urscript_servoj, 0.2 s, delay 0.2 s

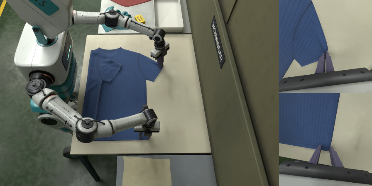R joints 92 42 -111 69 -79 76 -66, 539 -331 20, -8 0 -100, 100 0 -8, 35. L joints 79 15 -84 38 84 -76 -22, 657 172 16, 10 -11 -99, 70 71 0, 4. Torso joints 340. Base. Camera 509 -831 1310, 0 52 -85, 100 0 0
servoj([1.6068, 0.7375, -1.9378, 1.2070, -1.3819, 1.3314, -1.1447]) # right
rq_move(185) # right
servoj([1.3749, 0.2544, -1.4604, 0.6628, 1.4666, -1.3197, -0.3835]) # left
rq_move(246) # left
set_torso([0.340])
set_base([0.000, 0.000, 0.0000])

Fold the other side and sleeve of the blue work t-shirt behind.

servoj([1.5918, 0.7265, -1.9371, 1.1852, -1.3810, 1.3246, -1.1540]) # right
servoj([1.3680, 0.2484, -1.4613, 0.6524, 1.4676, -1.3144, -0.3890]) # left
rq_move(243) # left
